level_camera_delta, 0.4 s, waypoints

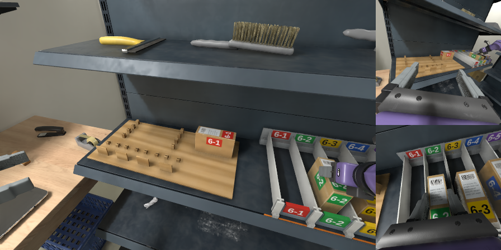R 412 386 319, 21 71 68, 96 0 -29, 45. L -366 297 254, 74 9 67, 67 0 -74, 94. Base. Head 0 34. Camera 1399, 0 57 82, 100 0 0

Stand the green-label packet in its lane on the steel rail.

R500502500500500500515 L500500500 B500500500
